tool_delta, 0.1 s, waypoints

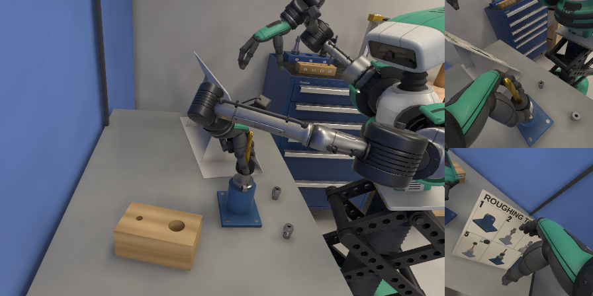R 146 243 930, 0 100 0, -99 0 -12, 96, tips 15 -12 123, 21 106 124, 4 106 125, -13 107 122, -28 104 102. L 103 399 631, 37 93 -9, -22 0 -98, 35, tips 17 -20 124, 24 -69 125, 6 -71 125, -10 -43 56, -22 -41 51. Base. Camera 1392, 6 50 87, 99 -11 0

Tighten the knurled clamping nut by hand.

R501500500500500502500 L499500500502500494484t495482496i499506499m500508498r500500500l500500500 B500500500
